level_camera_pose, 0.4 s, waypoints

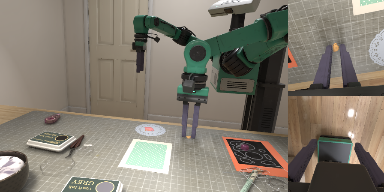R -15 121 1063, 0 100 0, 19 0 98, 80. L 140 243 556, 0 100 0, -96 0 29, 15. Camera 1017, 1 24 97, 100 -4 0
R496530516500600500519500598080 L535561389500600500404500529015

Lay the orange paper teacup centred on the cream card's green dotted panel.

L533553388500600500404500529015
